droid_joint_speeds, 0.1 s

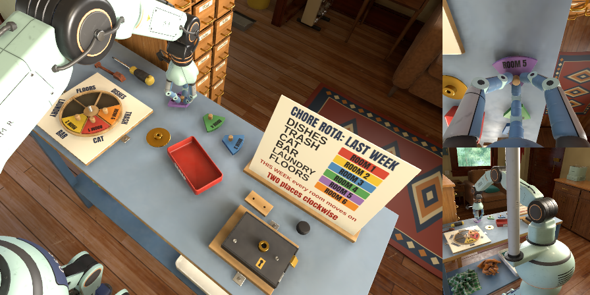R joints -10 59 60 -2 54 41, 619 117 29, -2 0 -100, 86 -50 -1, 12, tips 0 -15 147, 13 8 146, -10 6 147. Torso joints 275. Base. Camera 143 -343 724, 48 29 -83, 62 -78 8

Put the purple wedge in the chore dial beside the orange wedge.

[-0.19, -0.51, 0.57, -0.01, -0.07, 1.11, 0.94, 0.000, 0.000, 0.000, 0.000, 0.000, 0.000, 0.019, -0.013, -0.009, 0.000, 0.000, 0.000, 0.00]
